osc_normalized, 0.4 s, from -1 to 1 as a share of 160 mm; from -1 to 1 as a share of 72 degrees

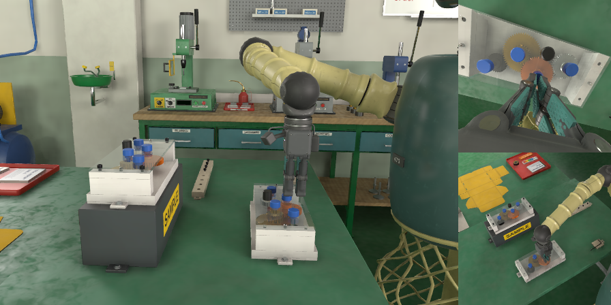R 524 135 953, 0 0 -100, -12 -99 0, 6. Base. Camera 761 1029 1271, -9 -97 -25, -100 8 2

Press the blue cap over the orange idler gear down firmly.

[-0.001, 0.000, -0.078, 0.000, 0.000, 0.000, 0.86, 0.000, 0.000, 0.000]
